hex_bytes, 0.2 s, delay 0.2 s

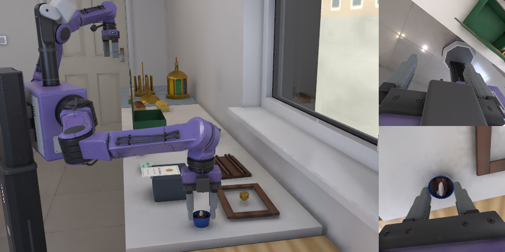R 21 472 916, 0 100 1, 100 0 8, 46. L -391 139 1964, 0 100 0, 56 0 -83, 94. Base. Camera 509, -1 25 97, 100 2 0

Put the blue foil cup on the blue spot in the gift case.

8E07FD63D8008037F2892800800800800800800000800800800
